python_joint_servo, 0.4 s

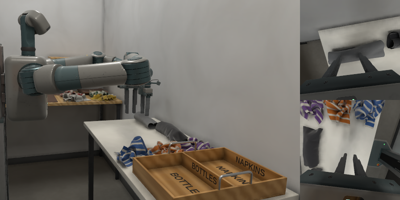R joints 99 38 -86 116 -79 95 -11, 520 -157 158, 0 0 -100, -100 1 0, 26. L joints 102 22 -114 68 108 -77 40, 741 180 69, 0 0 -100, -2 -100 0, 70. Torso joints 604. Base. Camera 32 -1506 445, 40 90 -16, 92 -40 4
right.servo_j([1.731, 0.667, -1.501, 2.029, -1.385, 1.667, -0.189])
right.gripper.move(0.026)
left.servo_j([1.787, 0.388, -1.989, 1.188, 1.886, -1.348, 0.703])
left.gripper.move(0.070)
torso.move(0.604)
base.move(0.000, 0.000, 0.000)

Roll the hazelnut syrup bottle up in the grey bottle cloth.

right.servo_j([1.731, 0.667, -1.501, 2.028, -1.384, 1.667, -0.190])
left.servo_j([1.750, 0.331, -1.971, 1.034, 1.892, -1.376, 0.617])
